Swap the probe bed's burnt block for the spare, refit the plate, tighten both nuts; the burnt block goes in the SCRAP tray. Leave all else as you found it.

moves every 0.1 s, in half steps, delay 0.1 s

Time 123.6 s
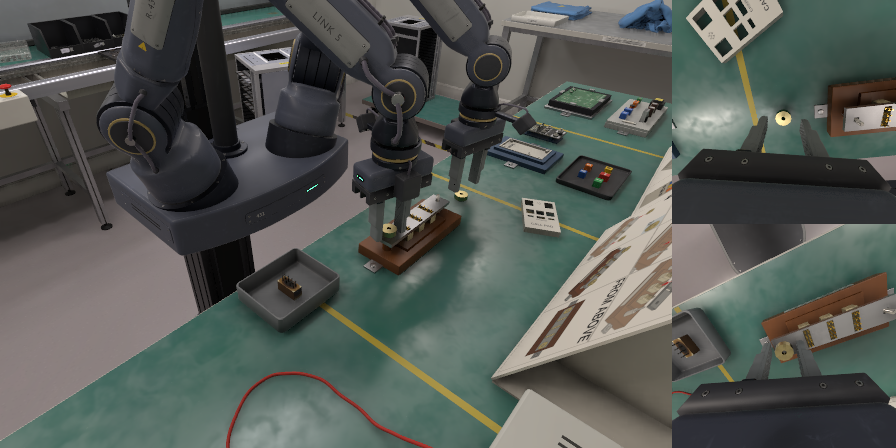C536 R519604388500600500586500551035e460494399 L560607431500600500419500442046e506495450

R499500502500390500500
R498500499500390500500
R497498500500390500500
R499498502498388499500
R499500502498388499500
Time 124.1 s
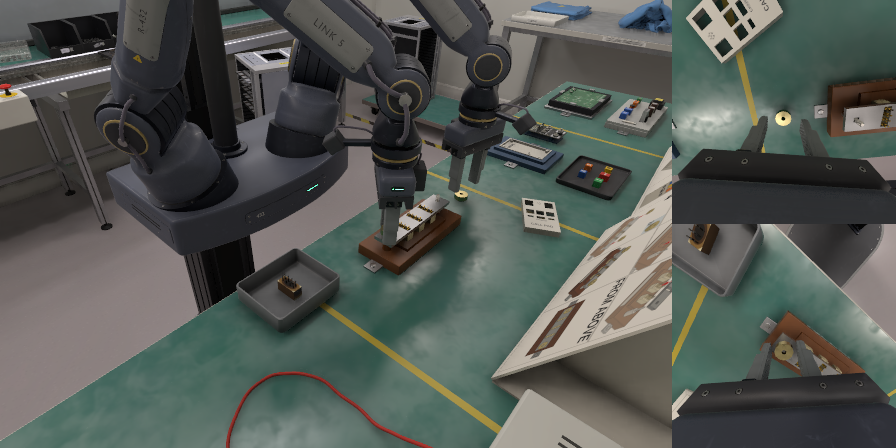C536 R519604387500600500500500600035e458496388 L560607431500600500419500442046e506495450

R497500500500386500500
R497498500500390500500
R499498502500388500500
R499500502500390500500
R499500502498386499500
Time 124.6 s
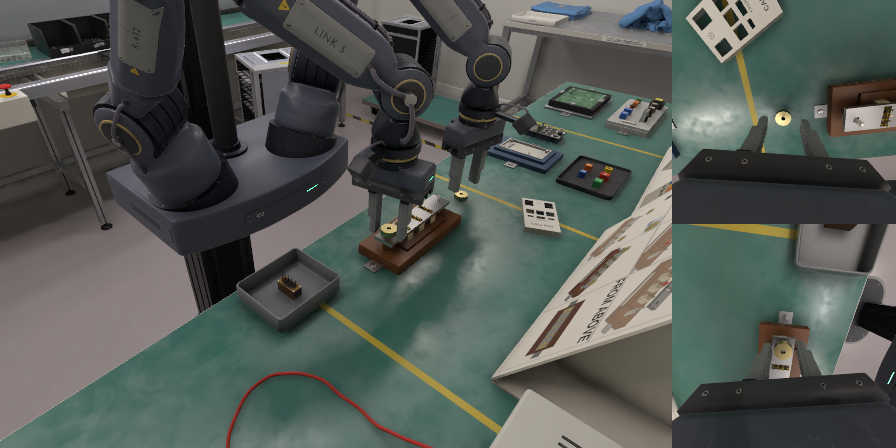C536 R519604387500600500414500551035e456499379 L560607431500600500419500442046e506495450

R499498502498386499500
R499498502500390500500
R500500500500390500500
R497500500500388500500
R497498500498388499500
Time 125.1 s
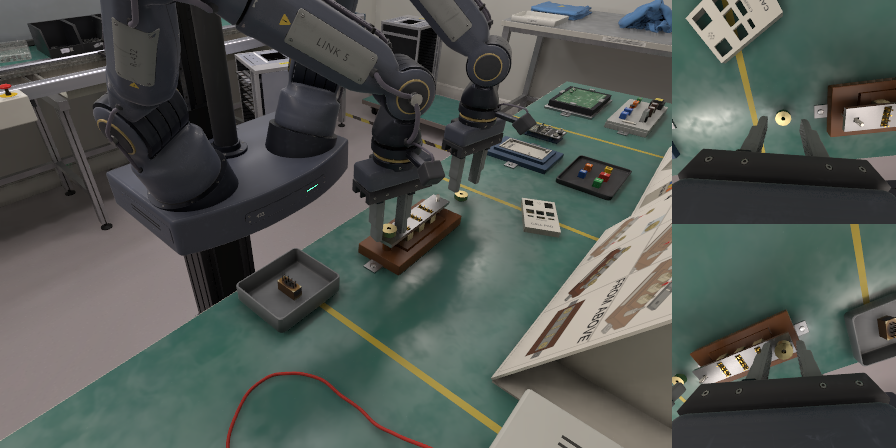C536 R519604387500600500418500442035e454504371 L560607431500600500419500442046e506495450

R499498502498390499500
R499500502500392500482
R499500502500404500500
R499498502500418500500
R499498502500450500500
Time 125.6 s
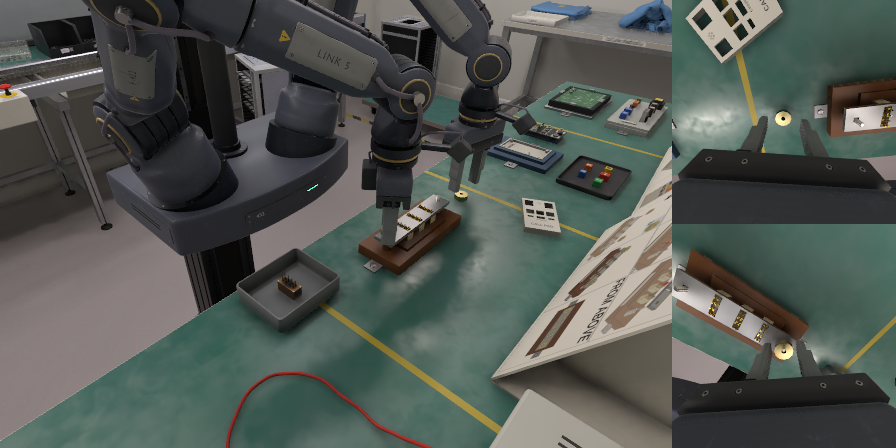C536 R519604387500600500500500400030e453510364 L560607431500600500419500442046e506495450

hold
hold
hold
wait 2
R499500502500532500500
R499500502500568500500
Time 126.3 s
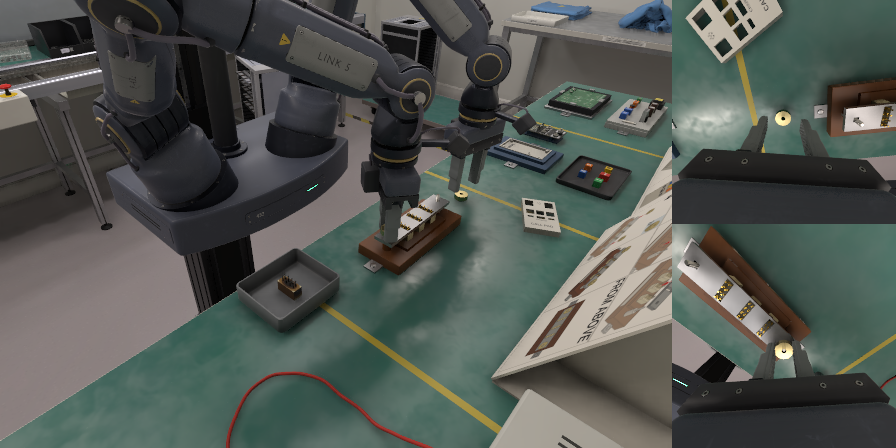C536 R519604387500600500514500401023e453511362 L560607431500600500419500442046e506495450

R499500502500592500500
R499500502500602500500
R499500502501610498500
R499500502501614498500
R499500502500614500500
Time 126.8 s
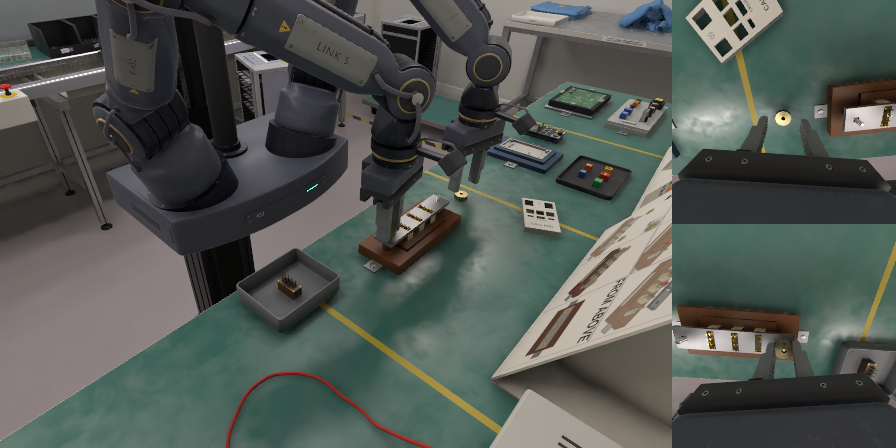C536 R519604388500600500437500422023e454506368 L560607431500600500419500442046e506495450

R497500500502612501500
R497500500502610501500
R497500500500610500500
R497500500500612500500
R497500500500610500500
